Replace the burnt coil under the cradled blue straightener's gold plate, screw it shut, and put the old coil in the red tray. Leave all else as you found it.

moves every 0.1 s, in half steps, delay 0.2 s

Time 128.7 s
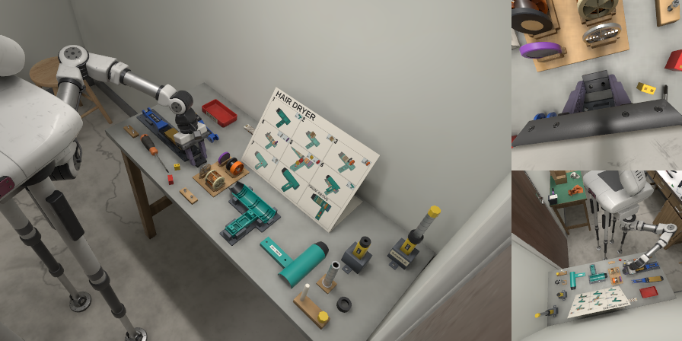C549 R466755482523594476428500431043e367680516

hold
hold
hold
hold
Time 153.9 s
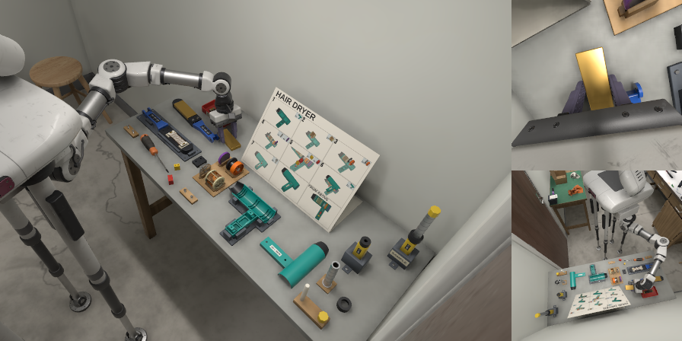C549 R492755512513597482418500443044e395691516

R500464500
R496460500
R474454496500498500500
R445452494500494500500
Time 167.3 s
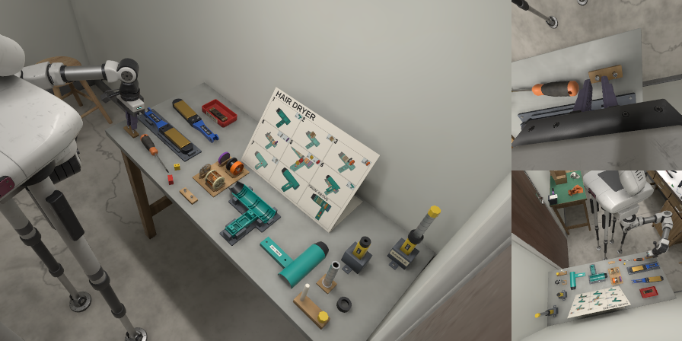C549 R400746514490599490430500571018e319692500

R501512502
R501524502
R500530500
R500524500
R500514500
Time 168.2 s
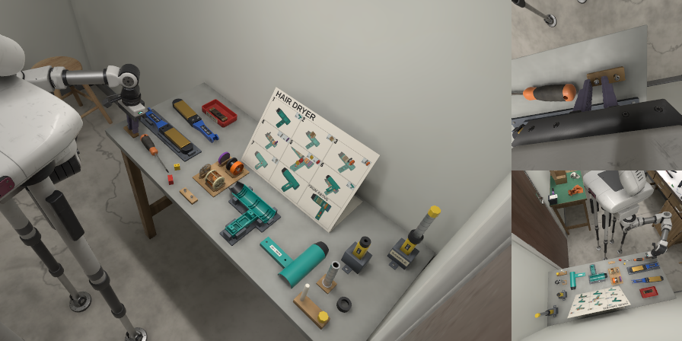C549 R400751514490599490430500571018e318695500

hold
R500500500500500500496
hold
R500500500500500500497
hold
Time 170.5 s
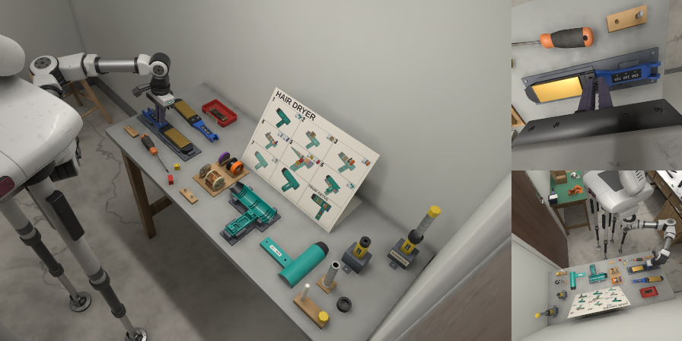C549 R428742520490599490430500571007e345689514

hold
R498502501
hold
hold
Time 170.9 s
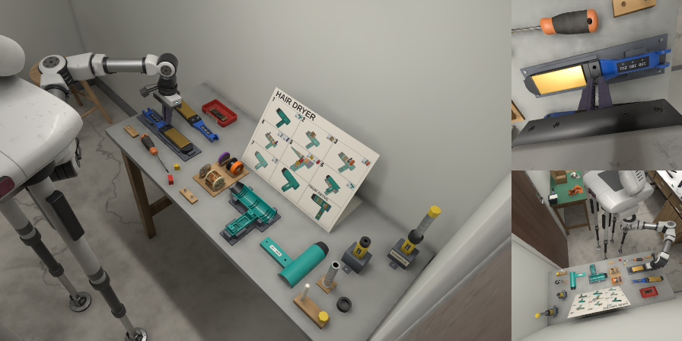C549 R432743521490599491430500571007e349690515

hold
R500502500
R500504500
R502508499
R502510499
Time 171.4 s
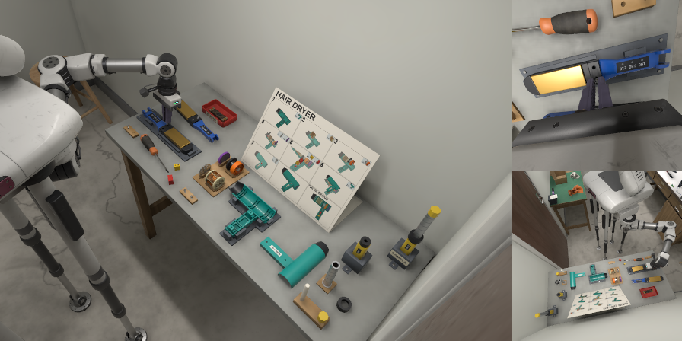C549 R432743521490599491430500571007e349690515

R500512500
R500510500
hold
R500502500
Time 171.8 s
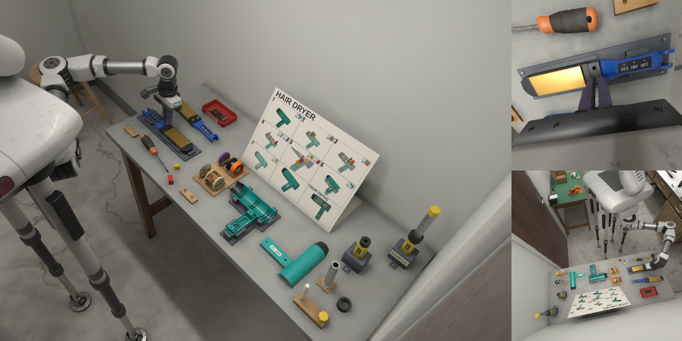C549 R432745521490599490430500571007e349691515

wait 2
R500500500500502500511
hold
R500500500500500500500
hold
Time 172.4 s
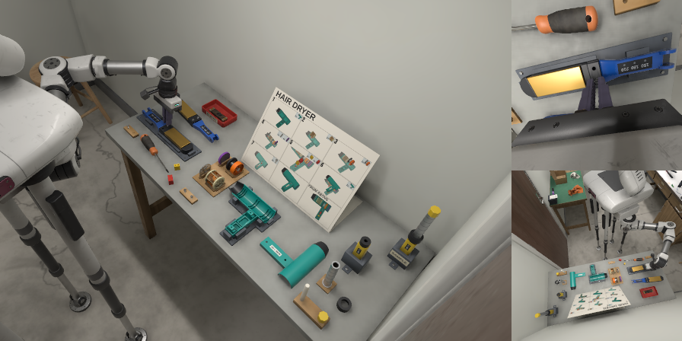C549 R432745521490599491430500572007e349691515

hold
hold
R500492500
R500480500
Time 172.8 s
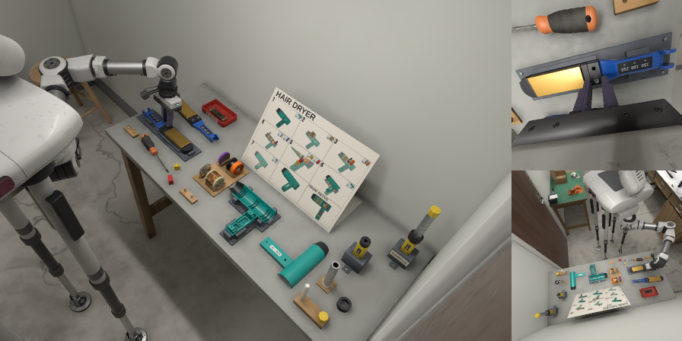C549 R432745521490599491430500572018e349691515

R487474501
R461482502
R424492501
R385502499
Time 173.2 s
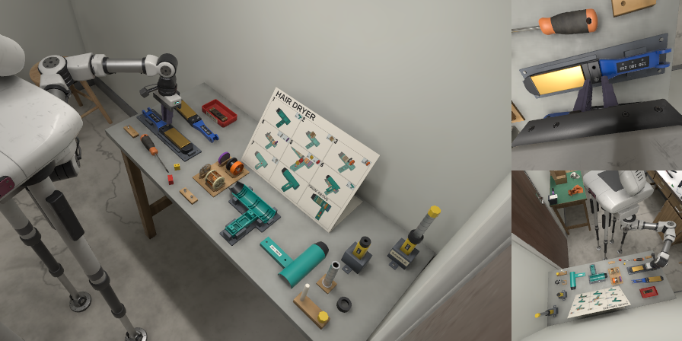C549 R432742521490599491430500572018e349689515

R368508500
R368512500
R391514501
R419514499
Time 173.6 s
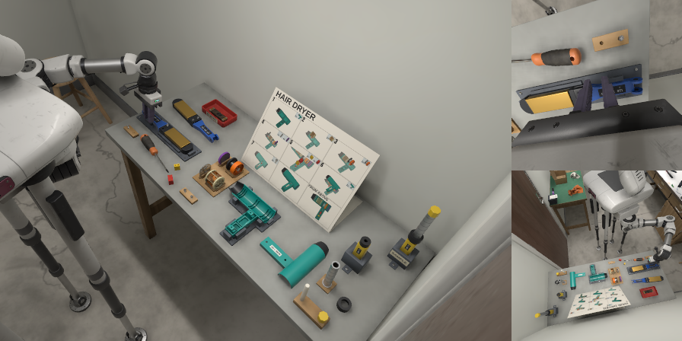C549 R412742521490599491430500571018e330691507

R452512500
R478508501
hold
R500502500
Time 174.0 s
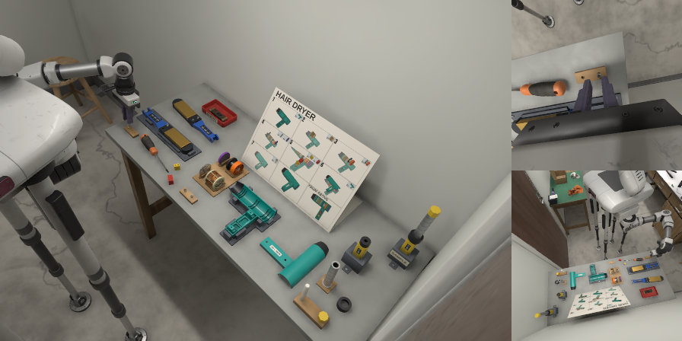C549 R395745520491599491430500572018e315693497

hold
hold
hold
R501514502
R501526502
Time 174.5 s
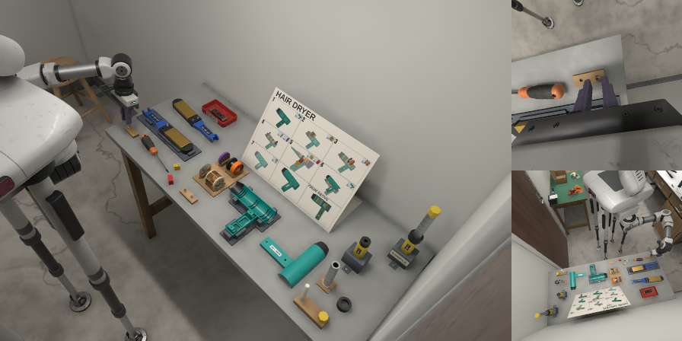C549 R394745520490599491430500572018e315694497

R501530502
R500524500
R500514500
hold
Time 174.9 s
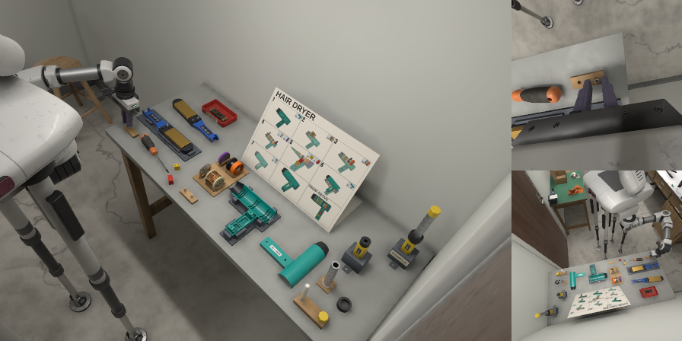C549 R394750520490599490430500572018e315695497

hold
R500500500500500500496
hold
hold
R500500500500500500496
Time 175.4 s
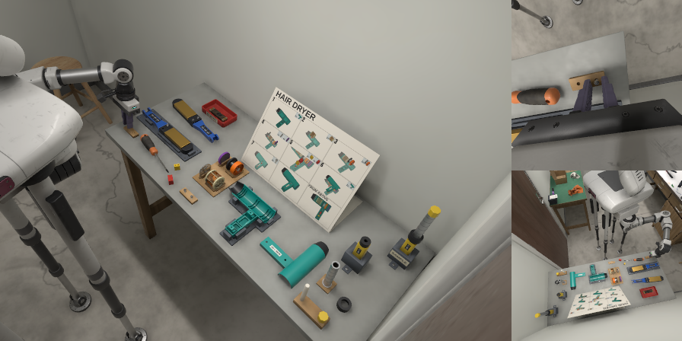C549 R394751520490599490430500572017e315696497

hold
R500500500500500500497
hold
hold
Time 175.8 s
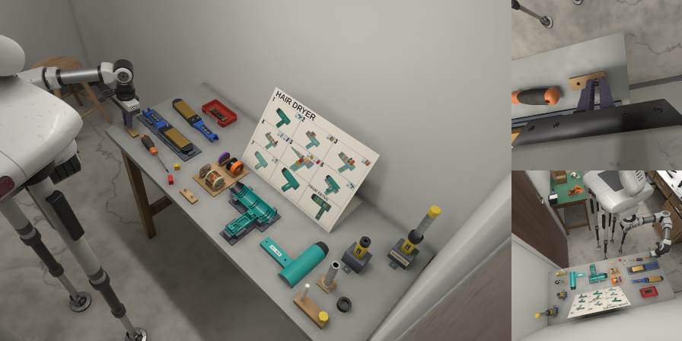C549 R394751520490599490430500572008e315696497

hold
R500500500500500500497
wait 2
R500488500
R504474500
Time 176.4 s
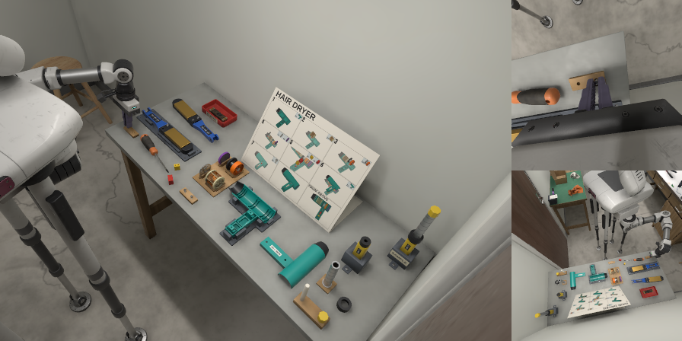C549 R394751520490599490430500572007e315696497

R521466497
R548466494
R583470489
R606474488
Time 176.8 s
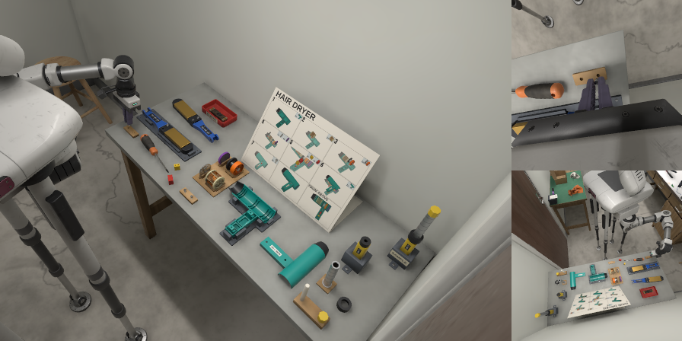C549 R396746520490599490430500571007e316694498

R613486484
R605496486
R586502488
R566502490
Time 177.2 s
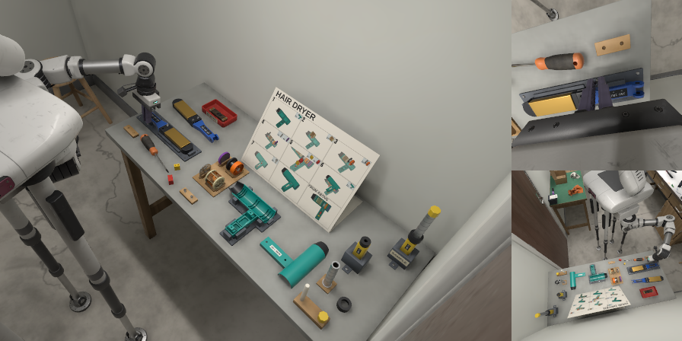C549 R417742518490599490430500572007e332690508

R537502494
hold
R501504502
hold
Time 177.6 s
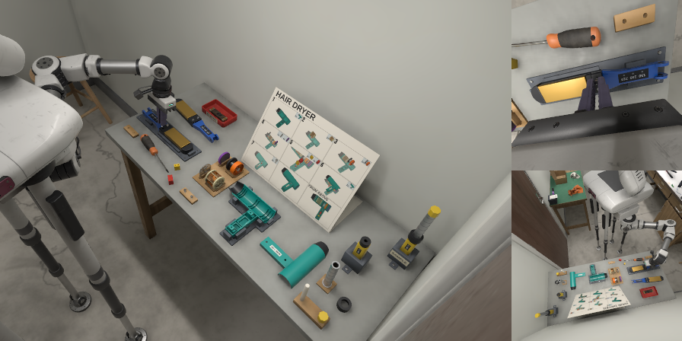C549 R428742517490599491430500572007e345690514

hold
hold
R500502500
R500504500
R500508500
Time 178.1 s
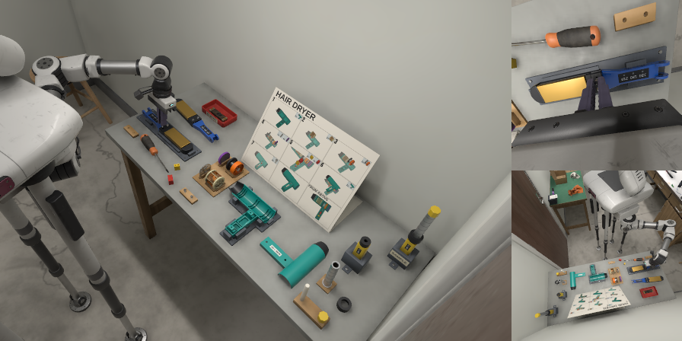C549 R428743517490599491430500572007e345690514

R500510500
R500512500
R500510500
hold
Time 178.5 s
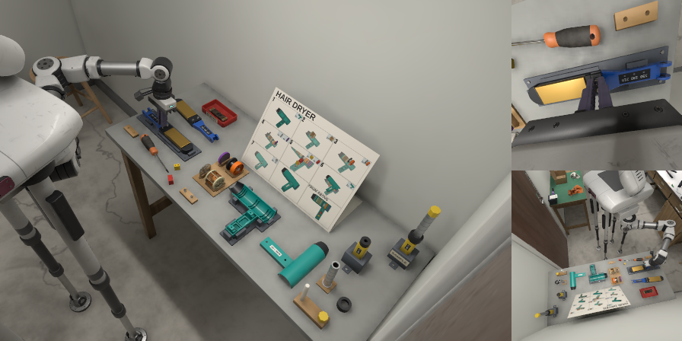C549 R428744517490599491430500572007e345691514

hold
hold
R500500500500500500511
hold
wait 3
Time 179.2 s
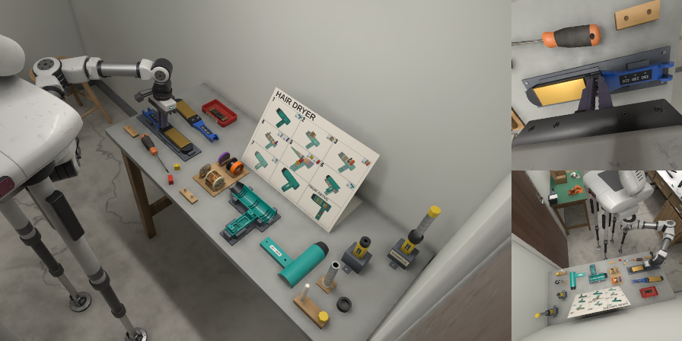C549 R428745517490599491430500572007e345691514

hold
R500494500
R500480500
R500470500
R500470500500498500500
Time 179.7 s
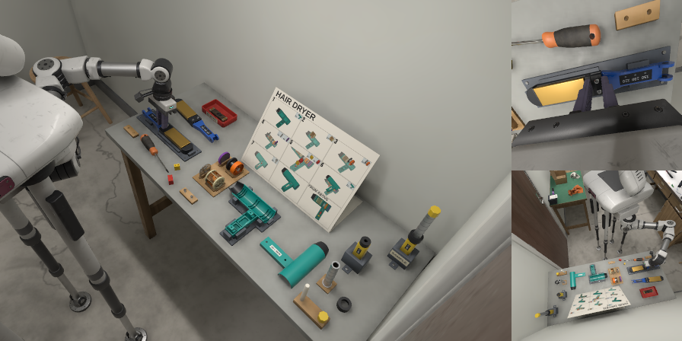C549 R428745517490599490430500572018e345691514

R496472495495486498528
R488470488489468494500
R479476479480444489500e450500481
R474488470472424486500
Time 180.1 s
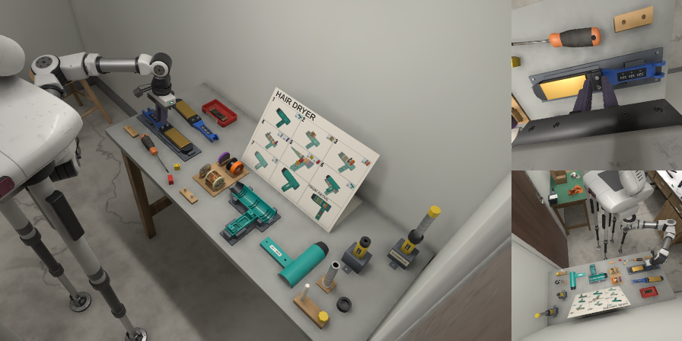C549 R428739517491599489428501569018e344689513

R472498467462410488500
R469500466456406494500
R469500466449408499500
R468500464444410503500e421530450
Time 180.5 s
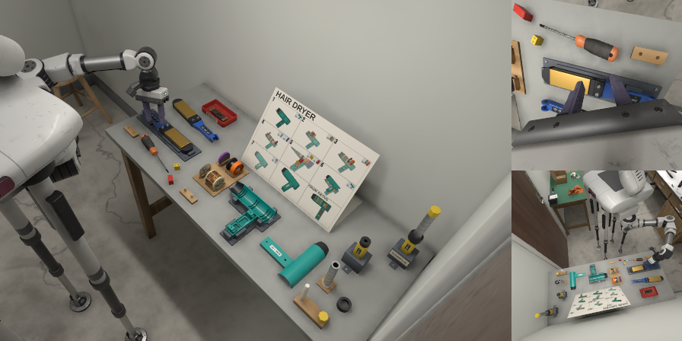C549 R423736511508596472405516527046e331691508

R470502467443420506500
R474506472447432508500
R480510480459452507500
R489512490476474506500
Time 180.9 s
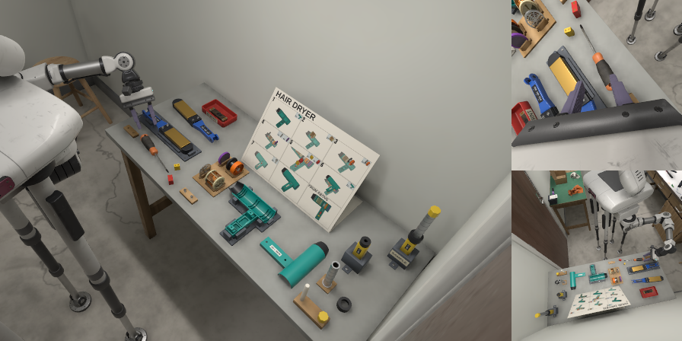C549 R417736504532581451409513461046e316698499

R496512495490490502500
hold
R500506500
hold
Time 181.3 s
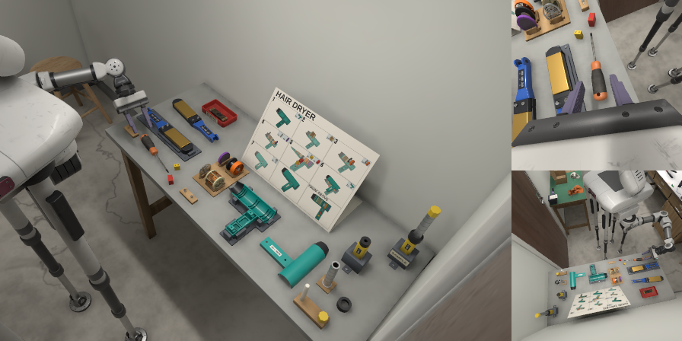C549 R415738501542572445420500440046e310701494

hold
hold
R500510500
R500522500
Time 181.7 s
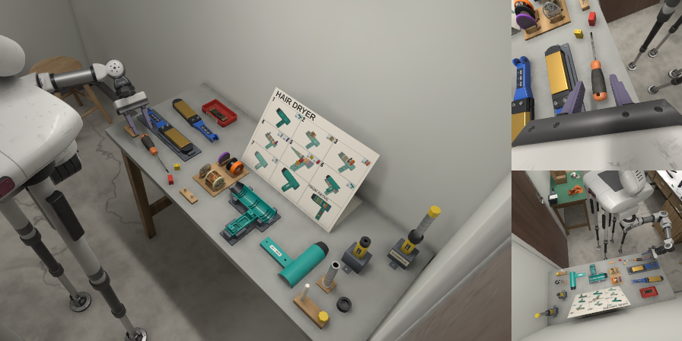C549 R415739501542572445420500440046e310702494

R501542502500502500500
R503556501500504500500
R503560501e510524507
R503550501500502500500
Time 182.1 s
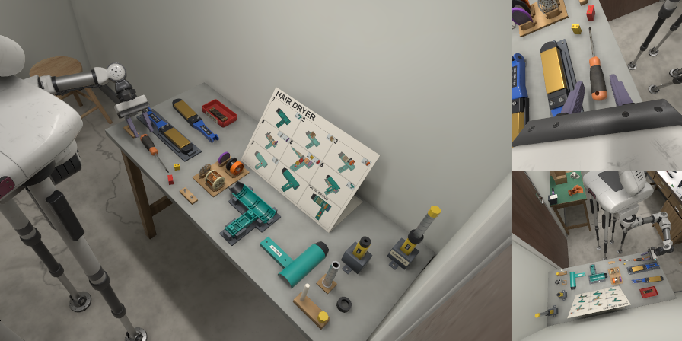C549 R415745502542572444420500440046e310704494

R501532502
R501518502
hold
R500502500
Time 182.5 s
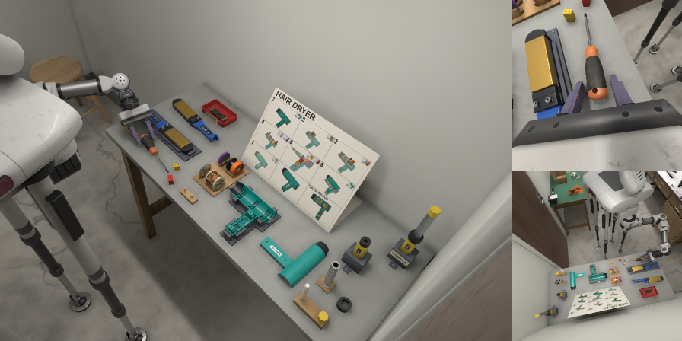C549 R415753502541572444419500441046e311709495

R500500500500500500495
hold
hold
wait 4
R500500500500500500495
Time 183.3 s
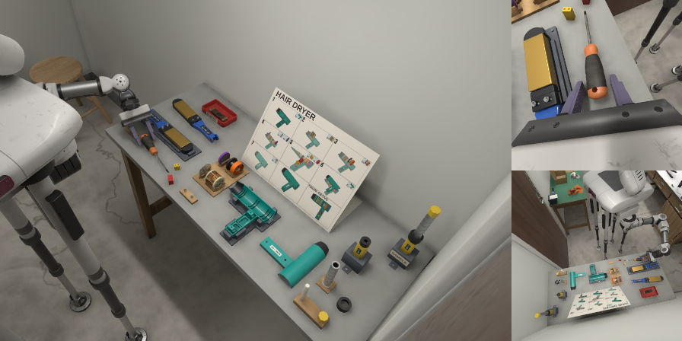C549 R415754502541572444419500441046e311709495

hold
R500500500500500500495
hold
R500500500500500500495
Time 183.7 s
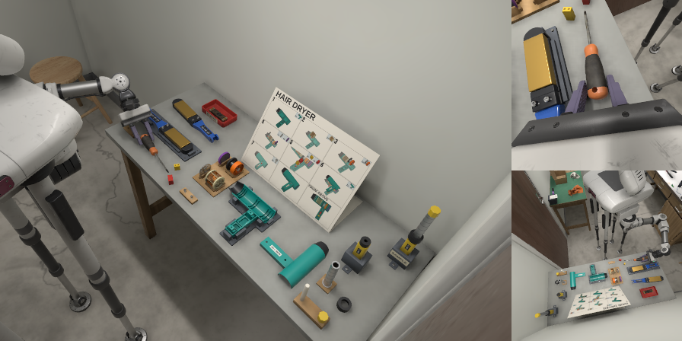C549 R415754502541572444419500441036e311709495

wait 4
R499484498499498503500
R499464498497496508500
R500430496490484526500
R501406493484472547500
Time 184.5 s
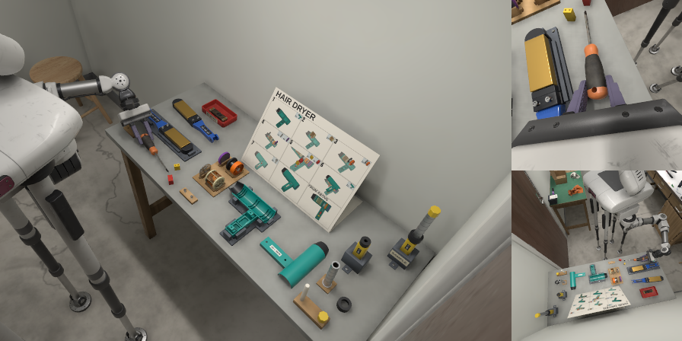C549 R415752502541572444419499441033e311709495

R500398491478458569500e550350519
R501402488478448582500e565344513
R501406488481440590500e567388514
R501406488486438592500e565434519
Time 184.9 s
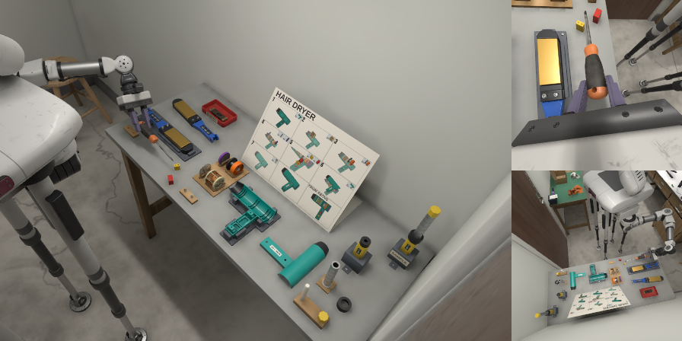C549 R415735500526577442441465427033e316689498

R500406489493438593500e564458522
R500406489502436593500e567456518
R501416488510436592500e567462518
R500428489515436592500e567462514
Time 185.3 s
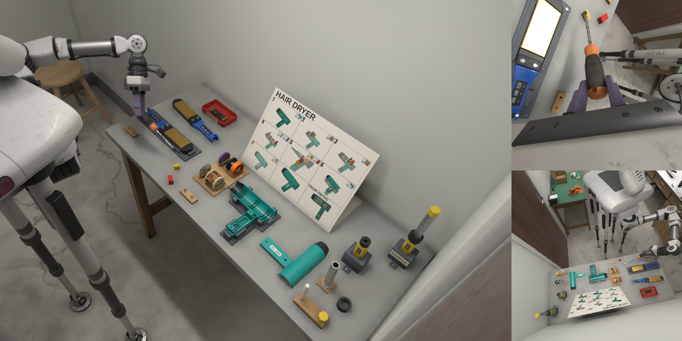C549 R416716498500581441506441420033e330671501

R500452489520438590500e567468512
R500470491526444583500e561472508
R501488493523456562500e545478504
R500496496516470541500
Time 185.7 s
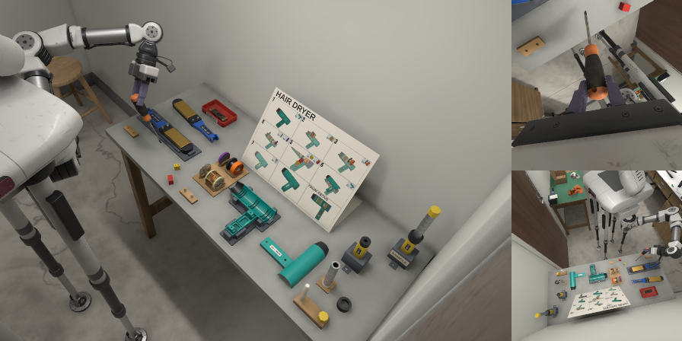C549 R416703496474579444568474431033e343663504

R499500498509484520500
hold
hold
R500520500e499524513
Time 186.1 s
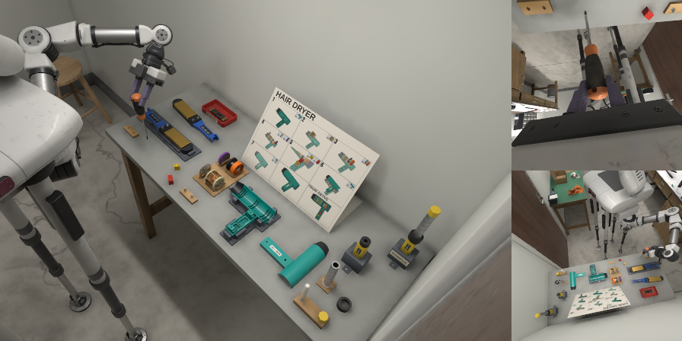C549 R416702495464576446583500444033e350659504

R500540500e498546525
R500556500e496550526
R500556500500500500500
R500542500
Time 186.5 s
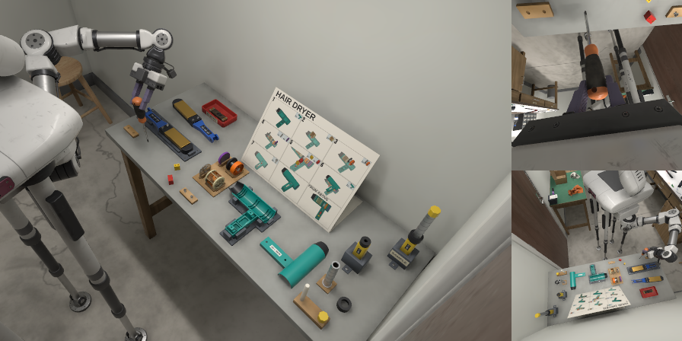C549 R416707495464576446583500444033e350663506

R501524502502500499500
R502514504508500494500
R504516505518500487500
R505516506532500479500
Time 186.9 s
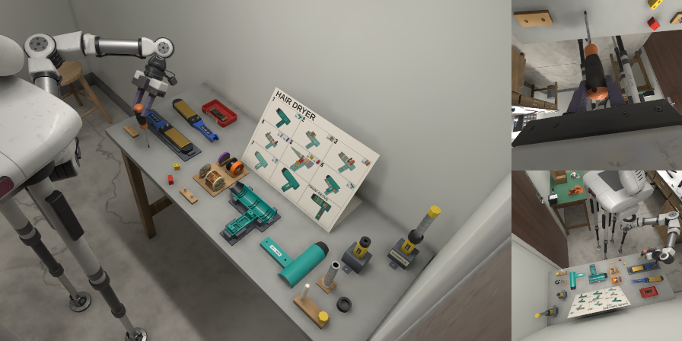C549 R416713495464576446583500444033e349667508

R506518508541500473500
R505518511543500470500e445494474
R505518511543500470500e445520485
R507516510542500470500e446524487
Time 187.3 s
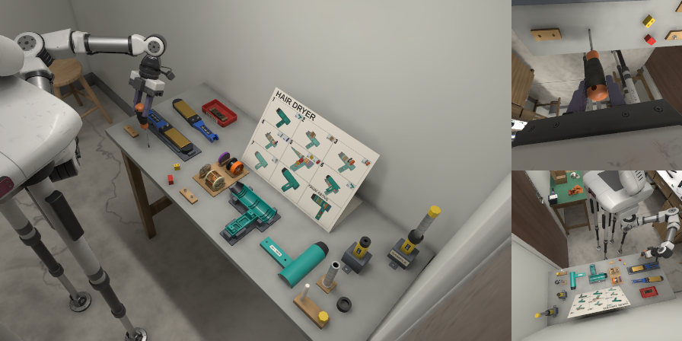C549 R417714496476590463583500444033e344664505

R507514510542500470500e447514480
R506514508535500476500
R503508507527500481505
R502492504515500489500
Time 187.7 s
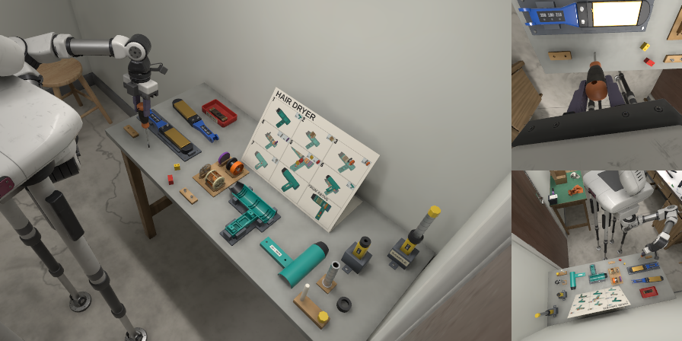C549 R418715498494599490583500444032e334667501

R501476502
R500470500
R500478500
hold
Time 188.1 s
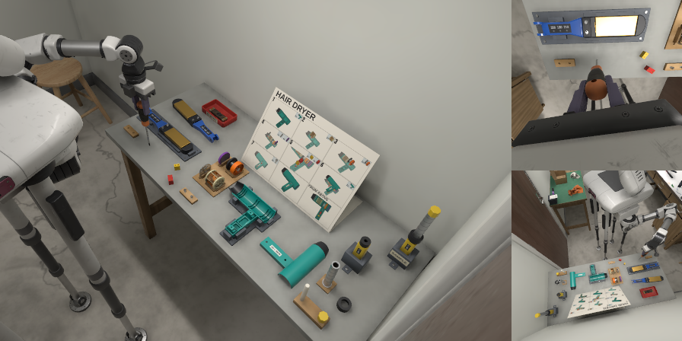C549 R418712499500600500583500444031e329666498

hold
hold
R500488500500488500490e502506505
R502476504500472500500e509508509
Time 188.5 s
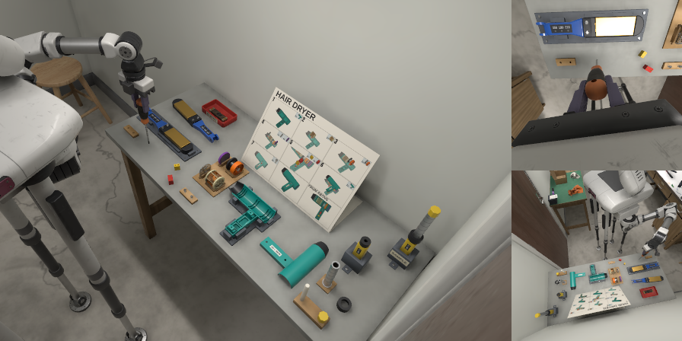C549 R418710499500600500583500444031e329665498

R510460517500452500500e516486502
R520450535500438500500e526474499
R533446560502430499500e541474508
R542454575500428500500e554488522
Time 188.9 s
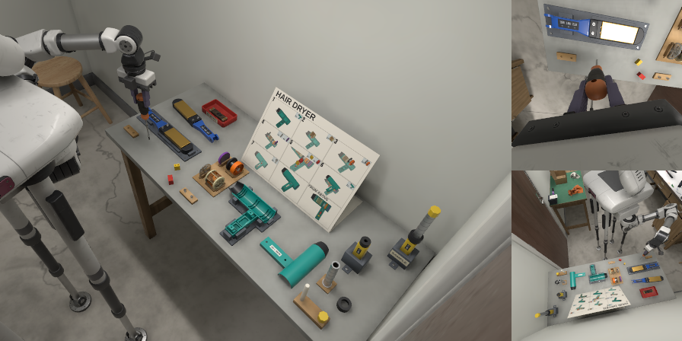C549 R419705501500600500593500464031e331665499

R541470572500426500500e551494521
R531486554500428500500e537490510
R516498530502440499500e518498507
R506502513502458499500e509510509
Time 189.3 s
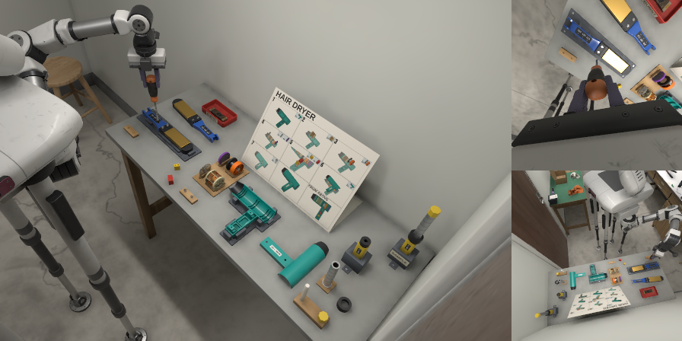C549 R427697514500600499599500514031e340661502

R501506502500478500500e502516510
R500506500500492500500
hold
hold
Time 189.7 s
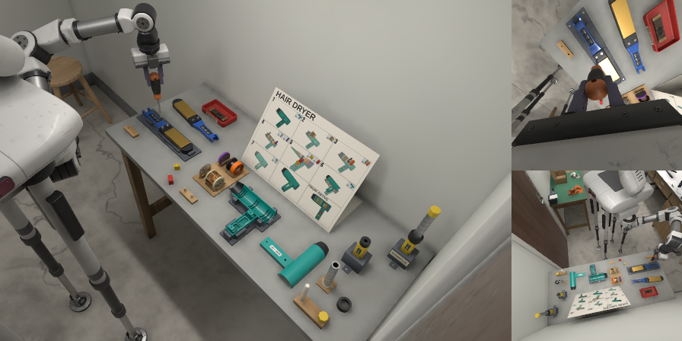C549 R428697517500600500592500539031e342663503

hold
R500522500
R500542500
R500544500
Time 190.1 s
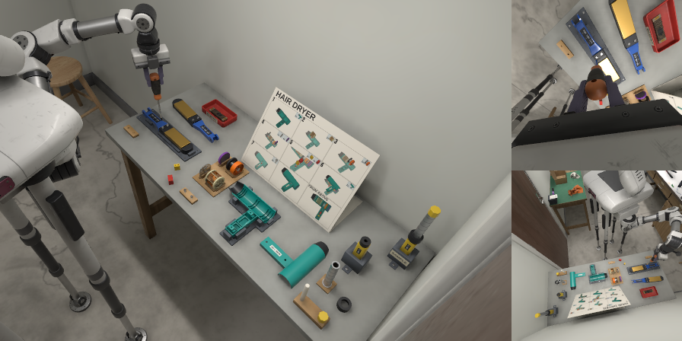C549 R428698517500600500592500539031e342663503

R500528500
R499518498
R500516500500508500500
R500512500500546500500
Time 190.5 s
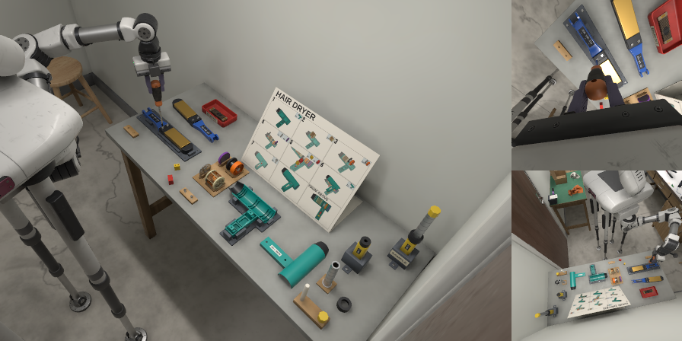C549 R428705517500600500592500538031e341666504

R503512501501592502500
R503512501499620503500
R500512500498626501500e507532516
R500512500498626501500e498514505
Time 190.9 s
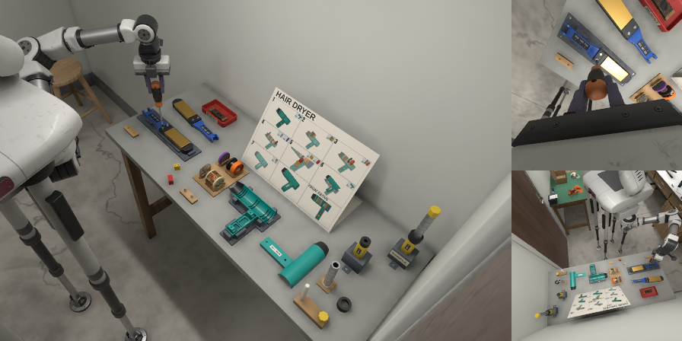C549 R428706517500600500600500499031e341669506

R499512498500626500500e496508502
R499512498499626503500e498504501
R500512500499626503500e502508504
R500512500499626503500e496502500
